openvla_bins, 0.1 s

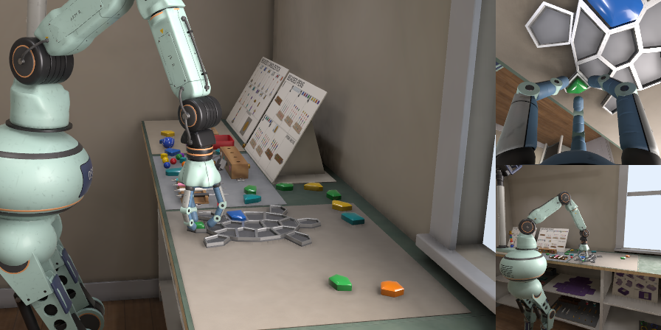R -112 128 1567, -3 96 27, 49 25 -84, 35, tips 0 -25 146, 22 13 146, -22 13 147. Base. Camera 1362, 2 -97 -26

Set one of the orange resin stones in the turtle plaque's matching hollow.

128 121 128 128 128 128 65 128 128 128 128 128 128 128 128 128 128 128 128
